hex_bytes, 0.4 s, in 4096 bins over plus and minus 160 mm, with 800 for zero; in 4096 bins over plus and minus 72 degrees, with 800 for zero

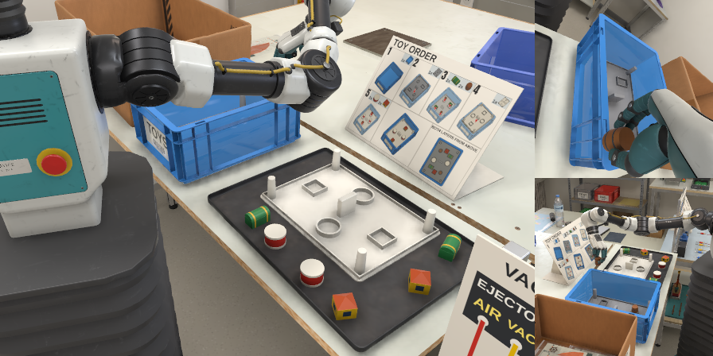R 61 519 1197, 1 99 16, -100 2 -6, 26, tips 15 23 124, 24 63 126, 6 64 125, -10 43 56, -22 41 51. Base. Camera 746, 0 58 82, 100 1 0

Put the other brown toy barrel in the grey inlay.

54DB5D9BC86C831978E2380080D8007F97F47FD8047F27FD800800800800800800800800800
